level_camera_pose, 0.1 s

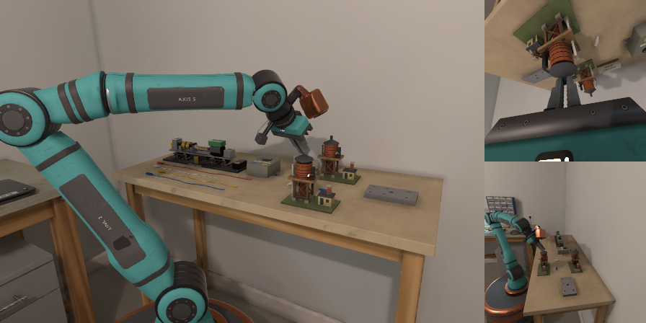R 168 234 894, 49 78 40, -63 0 77, 8. Camera 396, -1 28 96, 100 3 0
R542558474549578540437500577008

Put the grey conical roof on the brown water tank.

R542560474549578540437500577000
